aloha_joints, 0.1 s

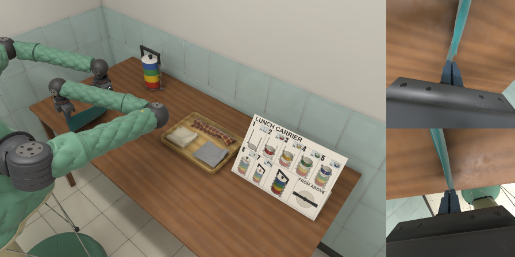R joints 77 11 -88 121 75 -90 116, 480 194 897, 1 11 -99, -12 -99 -11, 2. L joints 90 43 -98 112 83 -88 -118, 713 164 896, 1 11 -99, 12 99 11, 2. Torso joints 639. Base. Camera -162 -1022 1931, 61 41 -68, 55 -83 -1
[1.564, 0.757, -1.714, 1.958, 1.450, -1.533, -2.053, 0.02, 1.340, 0.198, -1.543, 2.112, 1.312, -1.575, 2.022, 0.02, 0.639, 0.000, 0.000, 0.000]

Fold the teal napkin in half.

[1.554, 0.714, -1.726, 1.953, 1.425, -1.547, -2.013, 0.04, 1.320, 0.246, -1.549, 2.154, 1.275, -1.548, 2.015, 0.04, 0.638, 0.000, 0.000, 0.000]
